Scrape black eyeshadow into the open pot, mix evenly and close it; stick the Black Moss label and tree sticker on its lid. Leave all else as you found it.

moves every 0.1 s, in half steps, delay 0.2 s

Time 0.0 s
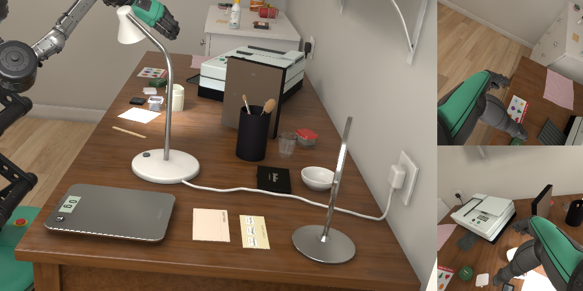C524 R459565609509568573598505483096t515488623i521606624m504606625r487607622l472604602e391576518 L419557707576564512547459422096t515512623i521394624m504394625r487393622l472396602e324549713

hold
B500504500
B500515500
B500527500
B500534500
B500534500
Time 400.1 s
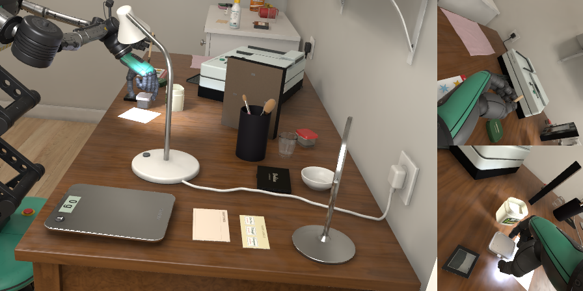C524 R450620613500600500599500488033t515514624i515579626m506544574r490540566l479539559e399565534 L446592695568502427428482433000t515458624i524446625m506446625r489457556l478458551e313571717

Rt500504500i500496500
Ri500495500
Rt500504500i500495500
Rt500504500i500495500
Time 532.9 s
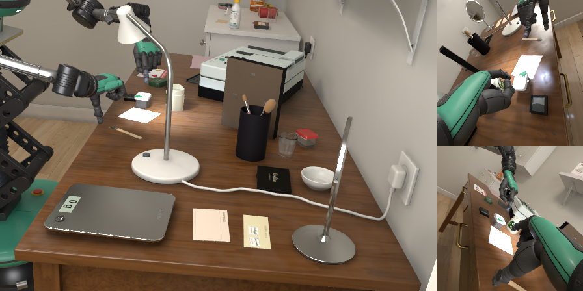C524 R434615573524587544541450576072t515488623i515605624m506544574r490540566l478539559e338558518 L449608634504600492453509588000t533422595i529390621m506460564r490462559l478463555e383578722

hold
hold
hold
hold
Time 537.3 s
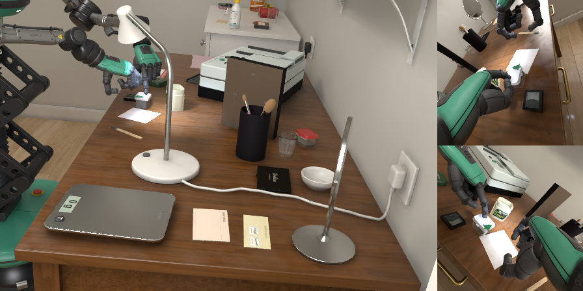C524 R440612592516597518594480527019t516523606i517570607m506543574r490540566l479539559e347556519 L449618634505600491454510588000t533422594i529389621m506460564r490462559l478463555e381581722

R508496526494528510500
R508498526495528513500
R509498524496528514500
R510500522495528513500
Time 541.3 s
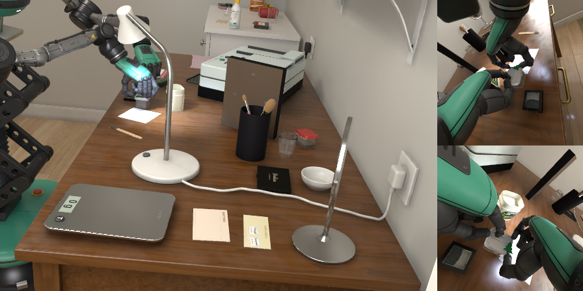C524 R448622610503600506599498483020t517523607i517571607m506543574r490540566l479539560e367582546 L449618634505600491454510588000t533422594i529390621m506460564r490462559l478463555e381581722

hold
Li500504501
hold
Li500504502
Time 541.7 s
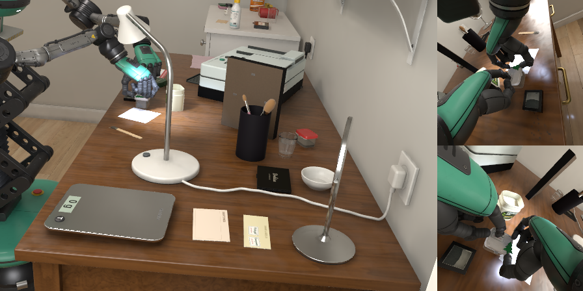C524 R448622610503600506599498483020t517523607i517571607m506543574r490540566l479539560e367582546 L449618634505600492454510588000t533422594i529390621m506460564r490462559l478463555e381581722

Li500503502
Ri500501501
hold
hold
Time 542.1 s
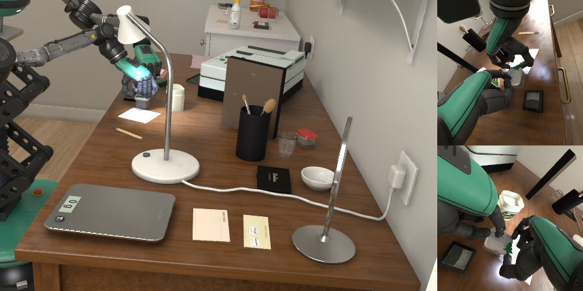C524 R448622610503600506599498483020t517523607i517571607m506543574r490540566l479539560e367582546 L449618634505600491454510588000t533422594i529391621m506460564r490462559l478463555e381581722

Li499503501
hold
hold
L499504502
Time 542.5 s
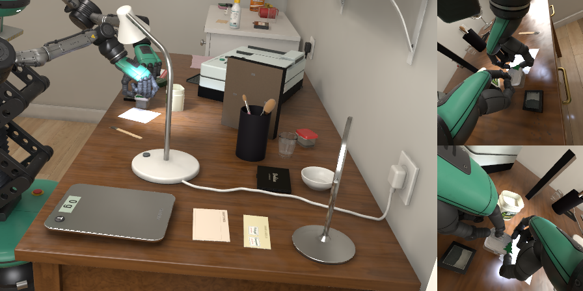C524 R448622610503600506599498483020t517523607i517571608m506543574r490540566l479539560e367582546 L449618634505600491453510588000t533422594i529391622m506460564r490462559l478463555e381581722

Li500502501
hold
Ri499501500
Rt500505500i500496500
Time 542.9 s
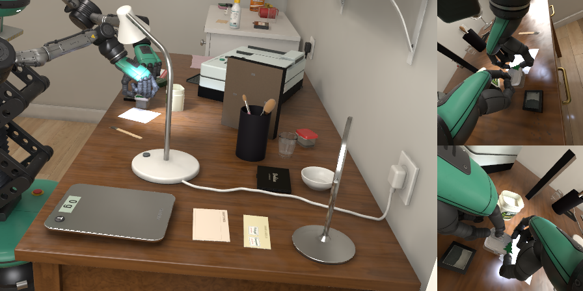C524 R448622610503600506599498483020t517523607i517571608m506543574r490540566l479539560e367582546 L449618634505600491454510588000t533422594i529390622m506460564r490462559l478463555e381581722

R500498500t501505500i501495500
Li500502500
Rt500499500i500495500
Rt500497500i500495500
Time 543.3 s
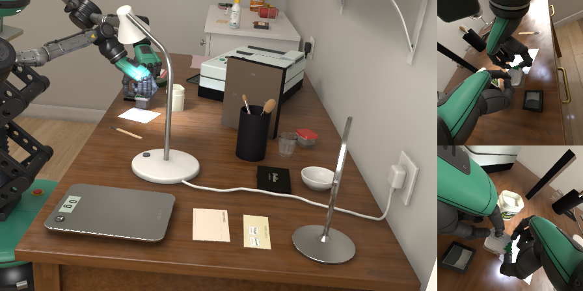C524 R448622610503600506599498483014t517526607i517567608m506543574r490540566l479539560e367582546 L449618634505600491454510588000t533422594i529390622m506460564r490462559l478463555e381581722

Ri501495500
Rt500500499i500499500 Li500503501
Rt500503499i500498499m500500499r500500499l500500499
Rt500505499i500498498m500500497r500500497l500500497
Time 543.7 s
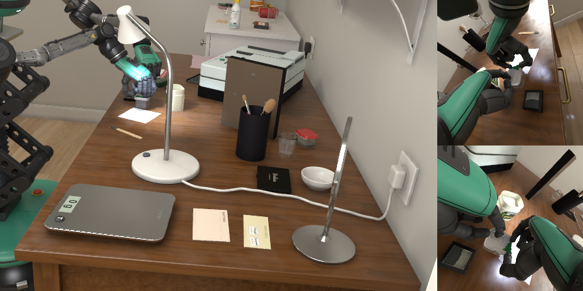C524 R448622610503600506599498483014t517524607i518562608m506543574r490540566l479539560e367582546 L449618634505600491454510588000t533422594i529390621m506460564r490462559l478463555e381581722

Rm500500497l501500497 Li499503501
Ri501496498m500500497r500500497
Rm500500497r500500497l501501498 Li499504502
Rm500500497l500500498
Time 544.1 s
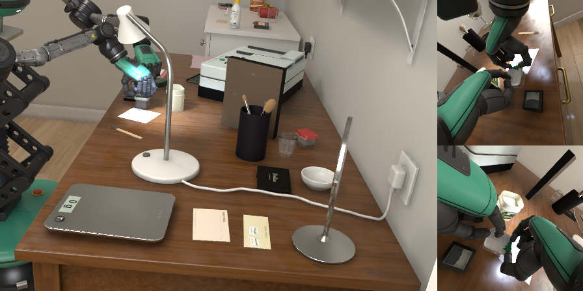C524 R448622610503600506599498483012t517527607i518564608m506543571r490540564l479539557e367582546 L449618634505600491454510588000t533422594i529390621m506460564r490462559l478463555e381581722

Rt500501499i500496499m500500497r500501498l500501498 Li500503502
hold
hold
Li500502500
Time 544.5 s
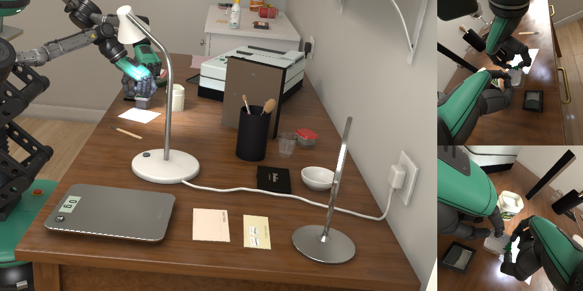C524 R448622610503600506599498483012t517527607i517564608m506544568r490541561l479540555e367582546 L449618634505600491454510588000t533422594i529391622m506460564r490462559l478463555e381581722

R500500500 Li500501500
R500498500
R500496500 Li500502501
R500494500
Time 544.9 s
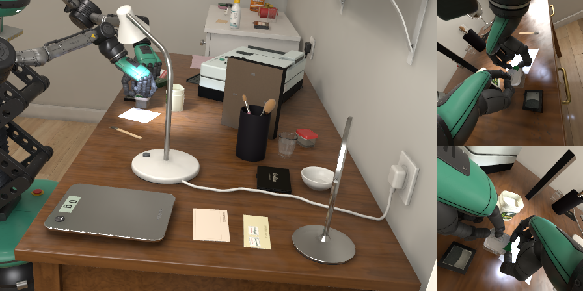C524 R448622610503600506599498483012t517527607i517564609m506543567r490541560l479540555e367582546 L449618634505600491454510588000t533422594i529390621m506460564r490462559l478463555e381581722

R500494500
R500494500
hold
R500498500
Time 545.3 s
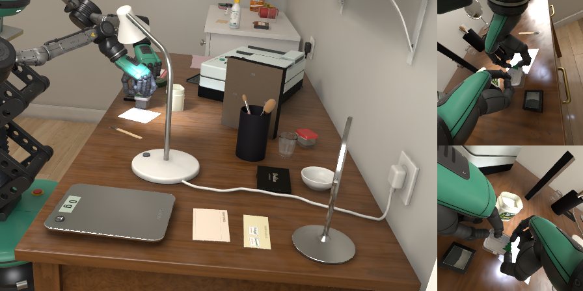C524 R448621610503600506599498483012t517527607i517564609m506543567r490541560l479540555e367582546 L449618634505600491454510588000t533422594i529390622m506460564r490462559l478463555e381581722

R500498500 Li499502500
hold
hold
hold
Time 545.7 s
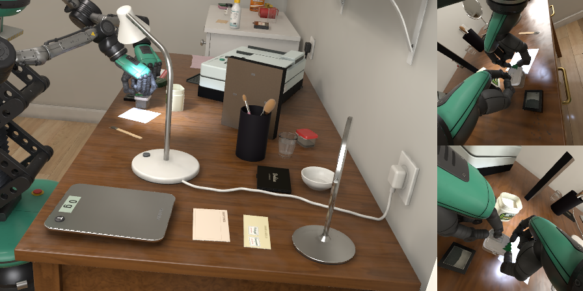C524 R448620610503600506599498483012t517527607i517564609m506543567r490541560l479540555e367582546 L449618634505600491454510588000t533422594i529390621m506460564r490462559l478463555e381581722

Li500503501
hold
hold
Li500504502
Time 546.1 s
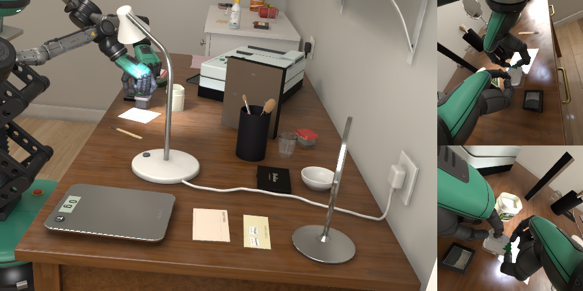C524 R448620610503600506599498483012t517527607i517564609m506543567r490541560l479540555e367582546 L449618634505600491454510588000t533422594i528390621m506460564r490462559l478463555e381581722

hold
hold
Li500503501
hold
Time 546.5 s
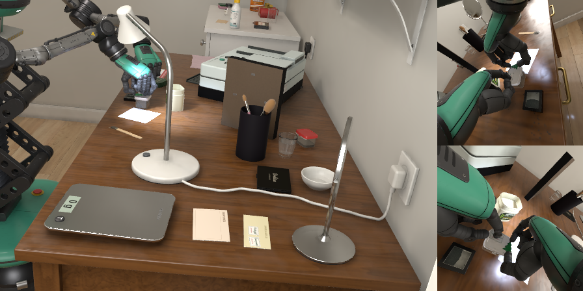C524 R448620610503600506599498483012t517527607i517564609m506543567r490541560l479540555e367582546 L449618634505600491453510588000t533422594i529391621m506460564r490462559l478463555e381581722

hold
Li499502501
hold
hold
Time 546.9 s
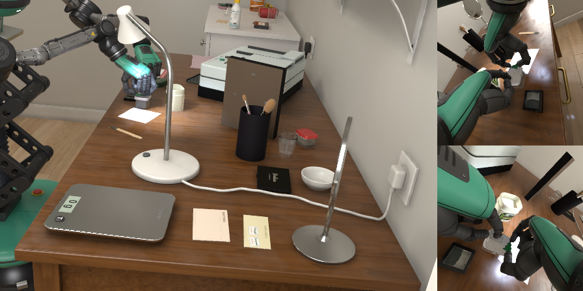C524 R448620610503600506599498483012t517527607i517564609m506543567r490541560l479540555e367582546 L449618634505600491453510588000t533422594i529391621m506460564r490462559l478463555e381581722

Li500502501
hold
hold
R502500504500496500500
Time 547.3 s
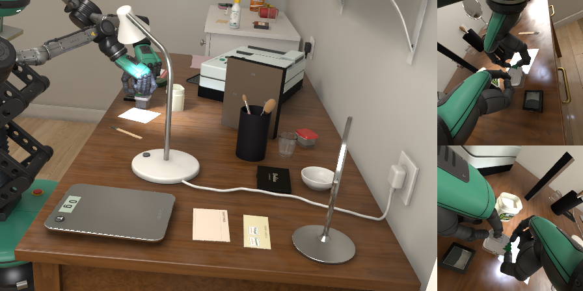C524 R448620610503600506599498483012t517527607i517564609m506543567r490541560l479540555e367582546 L449618634505600491454510588000t533422594i529390622m506460564r490462559l478463555e381581722

R502502508500492500500
R502504508500490500500
R503504506500492500500
R502504504
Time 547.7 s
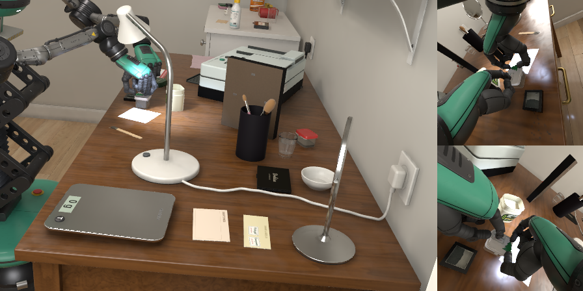C524 R448620611502600506599499487012t517527607i517564609m506543567r490541560l479540555e367581546 L449618634505600491454510588000t533422594i529390622m506460564r490462559l478463555e381581722

R501506503500498500500 Li500502500
hold
hold
hold
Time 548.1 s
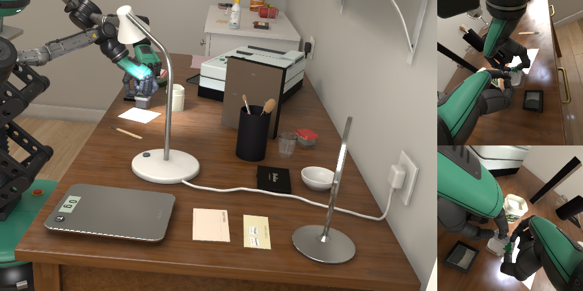C524 R449622612502600506600499490012t517527607i517564609m506543567r490541560l479540555e368581546 L449618634505600491454510588000t533422594i529390621m506460564r490462559l478463555e381581722

Li500503501
hold
hold
hold
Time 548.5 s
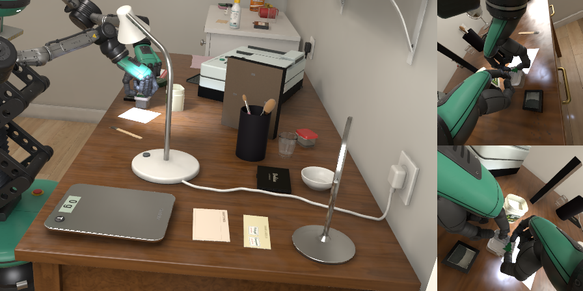C524 R448622612502600506600498490012t517527607i517564609m506543567r490541560l479540555e367581546 L449618634505600491454510588000t533422594i529390621m506460564r490462559l478463555e381581722

hold
Li499503502
hold
hold
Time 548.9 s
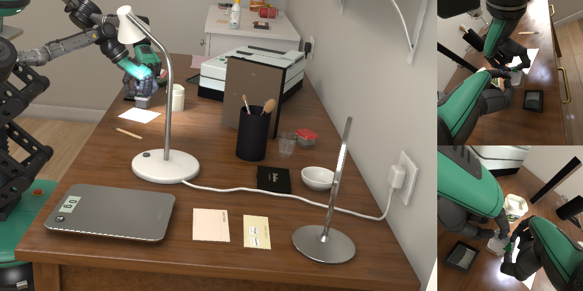C524 R448622612502600506600498490012t517527607i517564609m506543567r490541560l479540555e367581546 L449618634505600491453510588000t533422594i529390621m506460564r490462559l478463555e381581722

hold
Li500502501
hold
Li500501500
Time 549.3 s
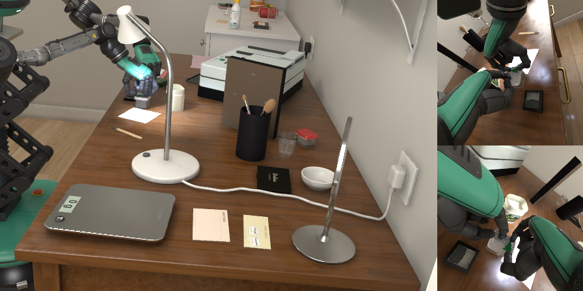C524 R448622612502600506600498490012t517527607i517564609m506543567r490541560l479540555e367581546 L449618634505600491454510588000t533422594i529391622m506460564r490462559l478463555e381581722

Li500502500
Li500501500
Li500502500
Rt499501499i500497499m500500501
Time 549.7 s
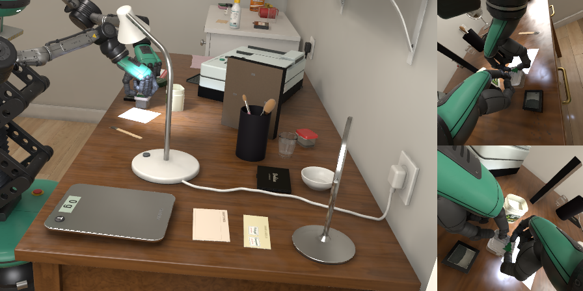C524 R448622612502600506600498490012t517527607i517564609m506543567r490541560l479540555e367581546 L449618634505600491454510588000t533422594i529390621m506460564r490462559l478463555e381581722

Rt500500499i500499500m500500501
Rt500499500i500501500m500500499 Li499503501
Rt500498500i500502500m500500499
Rt500497501i500503500 Li499504502
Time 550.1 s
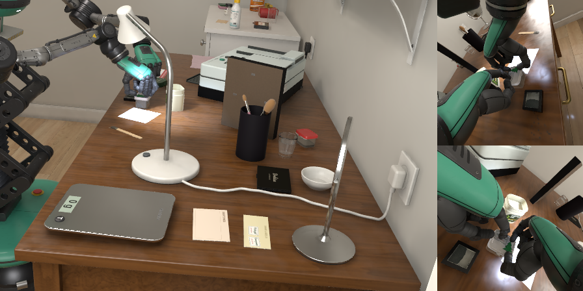C524 R449622612502600506600498490012t517527606i517564609m506543568r490541560l479540555e367581546 L449618634505600491454510588000t533422594i529390621m506460564r490462559l478463555e381581722

Rt500496500i499506499m500500503r500500502l500500502
Rt500498500m500500505 Li500503502
Rm500500506l500500503
Rr500500502 Li500502501
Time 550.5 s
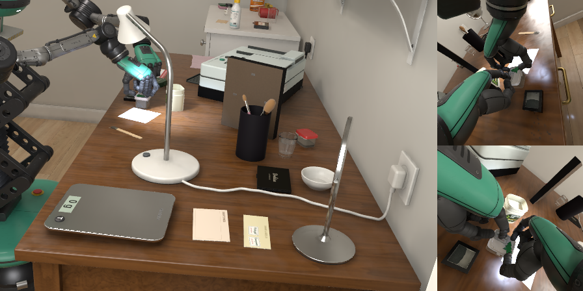C524 R448622612502600506600498490018t517523607i517569608m506543569r490541562l479540556e367581546 L449618634505600491454510588000t533422594i528391621m506460564r490462559l478463555e381581722

Rl500500502
Rm500500501r500500502
Rr500500502l500499501
R500496500
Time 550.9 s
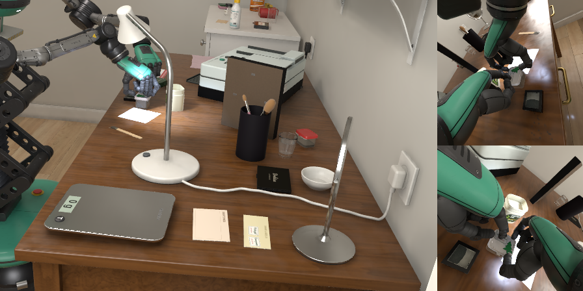C524 R448622612502600506600498490019t517523607i517571608m506543573r490541564l478540558e367581546 L449618634505600491454510588000t533422594i529390622m506460564r490462559l478463555e381581722

R500490500r500499501e506492494
R500486496l501500501 L499502502
R498486483 L499498502i500501500
R497486473 L500492500
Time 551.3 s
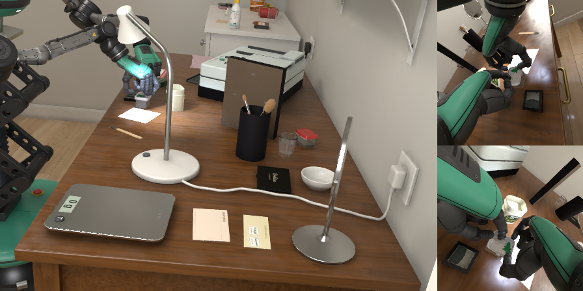C524 R449621612502600506599498490019t517523607i517571608m506543574r490541566l478539559e368581545 L449618634505600491454510588000t533422594i529390622m506460564r490462559l478463555e381581722

R496488467 L500488500i500502500
R496488467 L498486496i500501500
R495488469 L493490492i500499500
R496488475 L490494485
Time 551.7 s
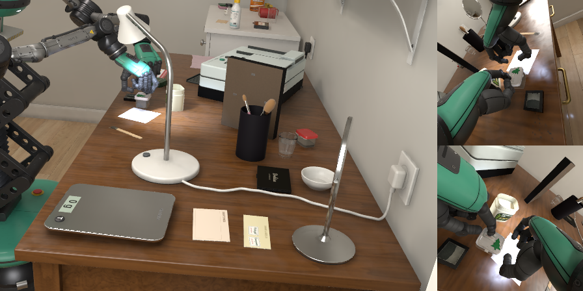C524 R448617606502600506599498490019t517523607i517571608m506543574r490540566l479539560e366578541 L449616634504600492454509588000t533422594i529392622m506460564r490462559l478463555e381581722

R498494483 L489498482
L489498482
R500500500 L488496481
L489496482
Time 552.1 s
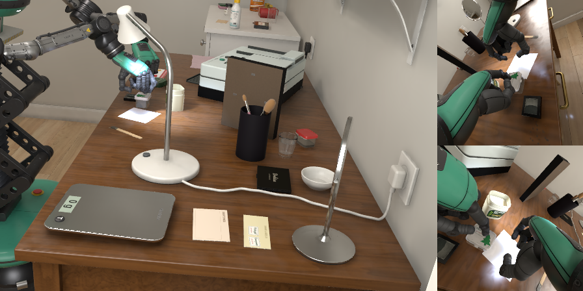C524 R447616601502600507599499490019t517523607i517571608m506543574r490540566l479539560e364576537 L447615631504600492453509588000t533422594i529391622m506460564r490462559l478463555e382581721

hold
hold
hold
hold
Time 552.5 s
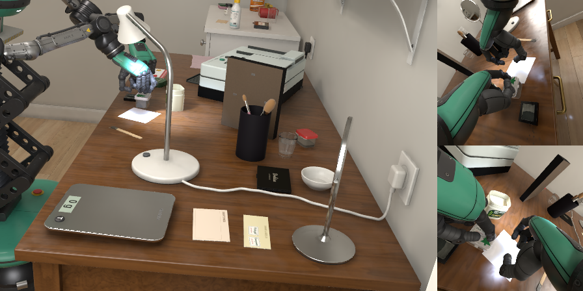C524 R447616601502600506599499490019t517523607i517571608m506543574r490540566l479539560e364576537 L445614628504600492454509588000t533422594i529391622m506460564r490462559l478463555e382581719

hold
hold
hold
hold
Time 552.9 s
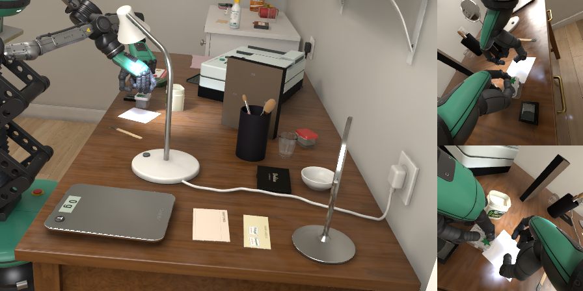C524 R447616601502600506599499490019t517523607i517571608m506543574r490540566l479539560e364576537 L445614628504600492454509588000t533422594i529391622m506460564r490462559l478463555e382581719

hold
L498508499
L498516499
L500518500
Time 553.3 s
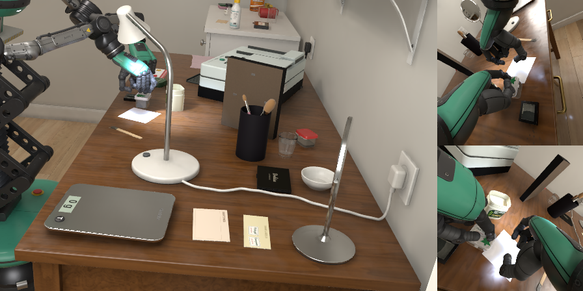C524 R447616601502600506599499490019t517523607i517571608m506543574r490540566l479539560e364576537 L445614628504600492454509588000t533422594i529391622m506460564r490462559l478463555e382581719

L500514500
L499510502
L499510502
L499510502
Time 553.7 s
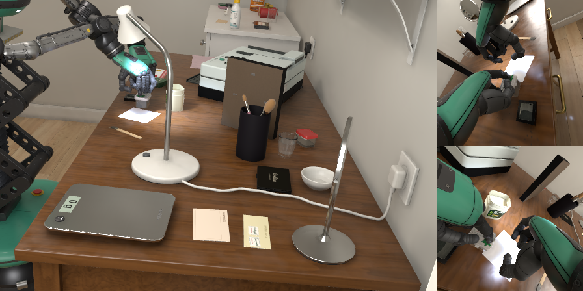C524 R447616601502600506599498490019t517523607i517571608m506543574r490540566l479539560e364576537 L445617628505600491454510588000t533422594i529389621m506460564r490462559l478463555e381582719

hold
Li499503501
Li499504501
hold
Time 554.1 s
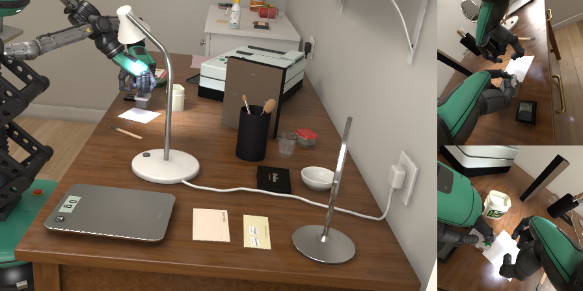C524 R447616601502600506599498490019t517523607i517571608m506543574r490540566l479539560e364576537 L445618628505599491454511588000t533422594i529388620m506460564r490462559l478463555e380583719

Li499504502
Li499504502
Li499505502
hold
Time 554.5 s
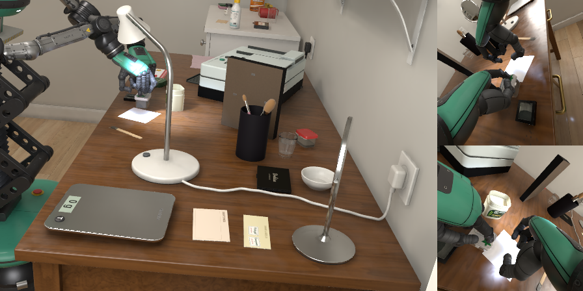C524 R447616601502600506599498490019t517523607i517571608m506543574r490540566l479539560e364576537 L445618628505599491454511588000t533422594i529388621m506460564r490462559l478463555e380583719

hold
Li500505502
hold
hold
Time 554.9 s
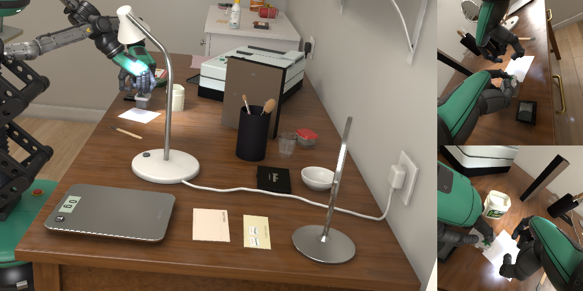C524 R447616601502600506599498490019t517523607i517571608m506543574r490540566l479539560e364576537 L445618628505599490454511588000t533422594i529389621m506460564r490462559l478463555e380583719

hold
Li499506502
hold
hold
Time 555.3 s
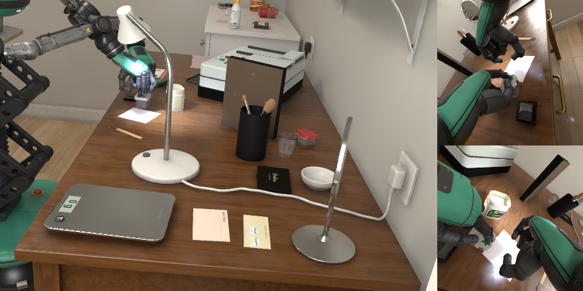C524 R447616601502600506599498490019t517523607i517571608m506543574r490540566l479539560e364576537 L445618628505599490454511588000t533422594i529389621m506460564r490462559l478463555e380583719

hold
hold
hold
hold
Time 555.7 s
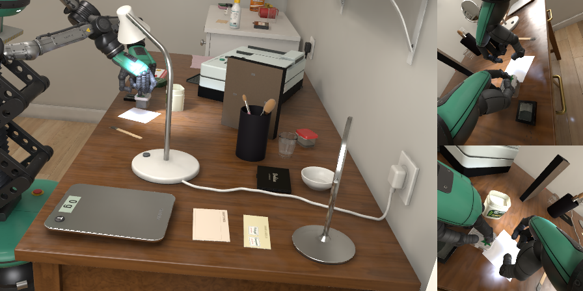C524 R447616601502600506599498490019t517523607i517571608m506543574r490540566l479539560e364576537 L445618628505599490454511588000t533422594i529390621m506460564r490462559l478463555e380583719

hold
hold
L499504502
L499500502
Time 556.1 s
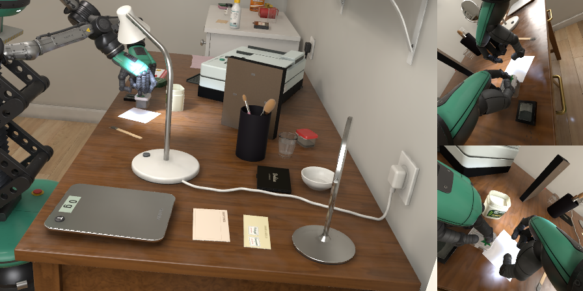C524 R447616601502600506599498490019t517523607i517571608m506543574r490540566l479539560e364576537 L445618628505599490454511588000t533422594i529390621m506460564r490462559l478463555e380583719

L499496502
L499492502
L502490501
L501486503
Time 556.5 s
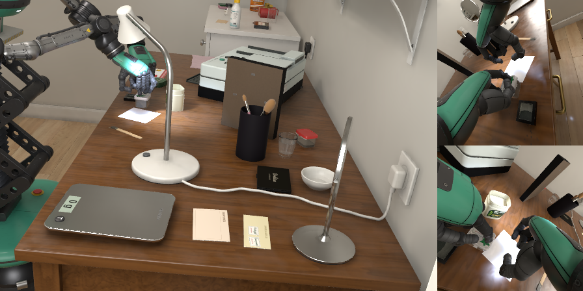C524 R447616601502600506599499490019t517523607i517571608m506543574r490540566l479539560e364576537 L445617628504600491454510588000t533422594i528393622m506460564r490462559l478463555e381582719

L502470517i501497499
L501456535500498500500i501496499
L495456548495494497500i501496499
R501500503 L487464555491490492500i500498499e467492562
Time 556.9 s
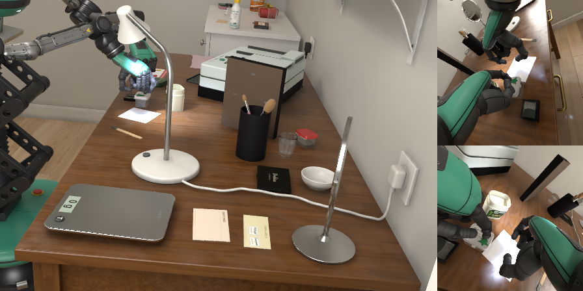C524 R447616601502600506599499490019t517523607i517571608m506543574r490540566l479539560e364576537 L445612631504600492453509588000t533422594i529393622m506460564r490462559l478463555e382581721

R501502514 L477474560485484489500
R501504526 L472482565480480486500
R503506532 L469486565480478486500
R504508533 L469486565481478485500
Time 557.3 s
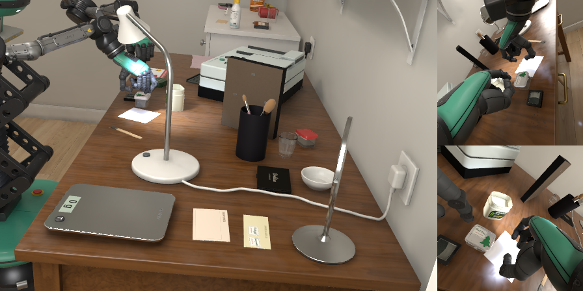C524 R448616603502600506599499490019t517523607i517571608m506543574r490540566l479539560e365576538 L442605643512598484446520582000t533422594i529391621m506460564r490462559l478463555e375579733

R503508532 L469486565481478485500
R502506529 L470486561480480486500
R501504519 L481492537489488491500
hold
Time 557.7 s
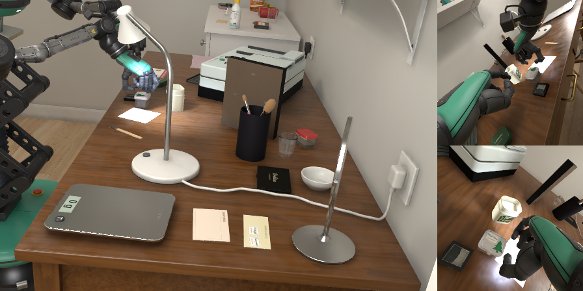C524 R448618610502600506599499490019t517523607i517571608m506543574r490540566l479539560e367579544 L435601656527592472437538568000t533422594i529390621m506460564r490462559l478463555e356577749

L501500498500498500500
L501500498
hold
R500498500
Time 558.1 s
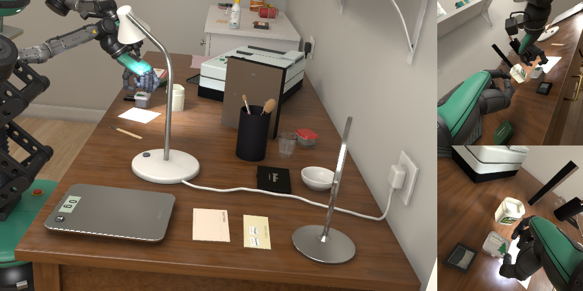C524 R448618612502600506599499490019t517523607i517571608m506543574r490540566l479539560e368580545 L434600659530591470436542564000t533422594i529390621m506460564r490462559l478463555e349575753

hold
hold
hold
L500500500
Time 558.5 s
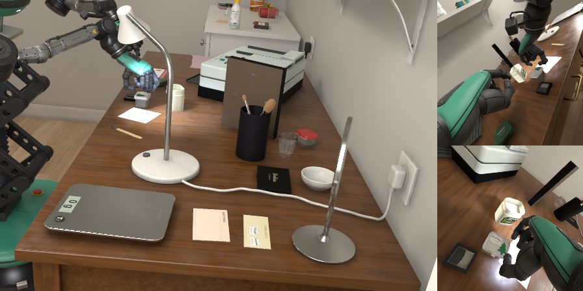C524 R448618612502600506600498490019t517523607i517571608m506543574r490540566l479539560e368580545 L434600659530591470436542564000t533422595i529390621m506460564r490462559l478463555e349575753

hold
hold
hold
hold
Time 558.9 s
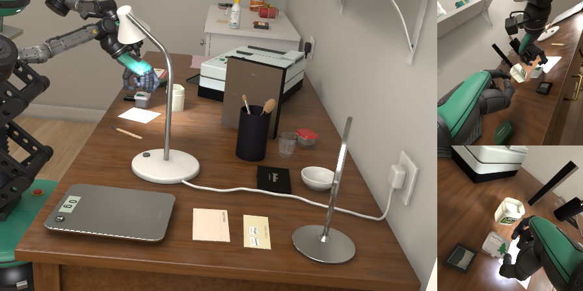C524 R449618612502600506600498490019t517523607i517571608m506543574r490540566l479539560e368580545 L434600659530591470436542564000t533422594i529390621m506460564r490462559l478463555e349575753

hold
hold
hold
hold
